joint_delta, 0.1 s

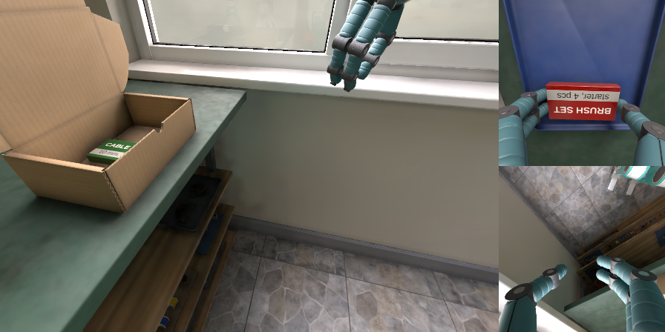R joints 51 85 -37 119 86 -83 -59, 420 -336 942, 15 5 -99, -27 96 1, 43, tips 0 -31 146, 12 30 147, -12 29 147. L joints 81 88 -109 68 117 -57 33, 407 622 821, -4 3 -100, -70 -71 1, 95, tips 0 58 146, 12 -55 146, -12 -54 147. Torso joints 471. Base. Head -27 38. Camera 184 -39 1035, 70 -36 -62, -45 -89 0

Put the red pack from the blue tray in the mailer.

R500500500500500500500499t500500500i500500500m500500500 L502500500499500493499485t500492501i500509501m500509500 B500500500
